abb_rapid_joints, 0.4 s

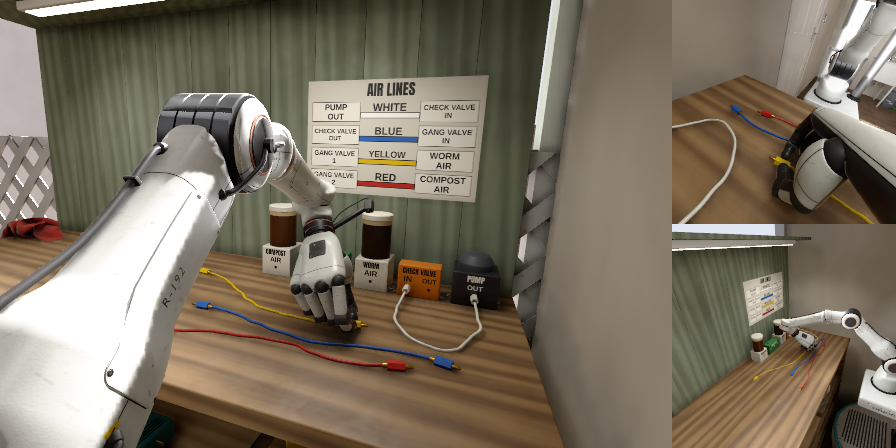R joints -8 42 67 -72 138 133, 611 -38 4, 6 -36 -93, -99 -17 0, 0, tips 24 51 154, 26 79 156, 9 64 90, -14 61 80, -31 59 73. Torso joints 376. Base. Camera 1 -210 329, 93 32 -19, 34 -94 4
MoveAbsJ [-8.2,42.5,66.9,-71.6,138.3,133.0], vmax, fine, tool0;
g_MoveTo 0.0;
Set_thumb [23.9,50.9,154.3];
Set_index [25.9,79.1,156.4];
Set_middle [9.2,63.7,89.6];
Set_ring [-14.0,60.8,80.1];
Set_little [-31.3,59.1,72.7];
Set_torso [376.3];
Set_base [0.0,0.0,0.0];

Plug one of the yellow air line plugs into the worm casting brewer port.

MoveAbsJ [-10.4,36.2,73.7,-71.7,129.8,127.9], vmax, fine, tool0;
g_MoveTo 0.1;
Set_thumb [27.0,64.0,148.4];
Set_index [28.9,67.1,150.4];
Set_middle [9.2,63.7,88.6];
Set_ring [-14.2,61.2,80.0];
Set_little [-30.9,58.9,73.3];
